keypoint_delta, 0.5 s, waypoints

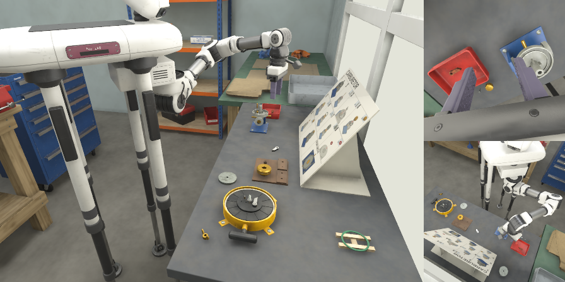R 260 385 1097, 1 100 0, -54 0 -84, 52. Base. Camera 526, -1 48 88, 100 3 0

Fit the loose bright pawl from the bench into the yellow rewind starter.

R472510329512501488485500510 B500500500
